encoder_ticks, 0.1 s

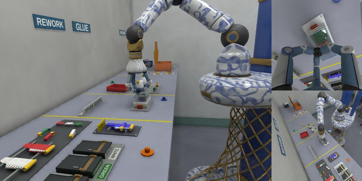R joints 52 47 54 108 -49 52 -64, 498 -92 66, 0 0 -100, -1 100 0, 20, tips 0 -17 131, 20 7 132, -14 7 132. Torso joints 526. Base. Camera 746 700 282, -28 -93 -25, -95 30 -4
2637,2588,2661,3273,1489,2637,1319,20,0,-17,131,20,7,132,-14,7,132,526,0,0,2048

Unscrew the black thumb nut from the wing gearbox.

2669,2629,2726,3279,1423,2672,1053,5,0,-3,123,0,-1,118,6,1,116,525,0,0,2048
